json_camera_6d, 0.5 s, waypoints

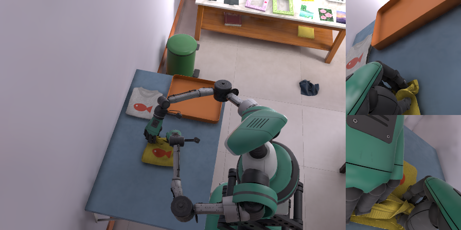R -95 132 1972, -7 62 78, -45 68 -58, 6, tips 16 40 122, 21 60 125, 4 61 124, -12 57 122, -28 58 110. L 20 157 1959, -4 59 80, 6 80 -59, 8, tips 15 -38 122, 21 -61 125, 4 -62 125, -13 -57 122, -28 -58 109. Base. Camera 1705, 4 -58 -81
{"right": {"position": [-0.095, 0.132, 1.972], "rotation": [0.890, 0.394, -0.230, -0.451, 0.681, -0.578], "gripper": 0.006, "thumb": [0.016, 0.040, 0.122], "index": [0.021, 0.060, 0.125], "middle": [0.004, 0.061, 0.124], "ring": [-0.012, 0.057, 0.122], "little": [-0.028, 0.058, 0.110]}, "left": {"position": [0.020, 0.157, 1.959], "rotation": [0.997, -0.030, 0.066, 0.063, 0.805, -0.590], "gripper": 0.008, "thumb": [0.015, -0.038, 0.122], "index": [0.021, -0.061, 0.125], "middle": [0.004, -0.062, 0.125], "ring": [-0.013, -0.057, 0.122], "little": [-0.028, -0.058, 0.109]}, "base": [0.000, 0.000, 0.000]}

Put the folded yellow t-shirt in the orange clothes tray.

{"right": {"position": [-0.096, 0.127, 1.961], "rotation": [0.890, 0.391, -0.233, -0.452, 0.698, -0.555], "gripper": 0.000, "thumb": [0.017, 0.054, 0.116], "index": [0.020, 0.049, 0.121], "middle": [0.004, 0.056, 0.122], "ring": [-0.012, 0.056, 0.122], "little": [-0.028, 0.058, 0.110]}, "left": {"position": [0.020, 0.153, 1.947], "rotation": [0.997, -0.031, 0.063, 0.063, 0.802, -0.594], "gripper": 0.000, "thumb": [0.017, -0.054, 0.116], "index": [0.021, -0.049, 0.121], "middle": [0.005, -0.055, 0.123], "ring": [-0.013, -0.057, 0.122], "little": [-0.027, -0.058, 0.109]}, "base": [0.000, 0.000, 0.000]}
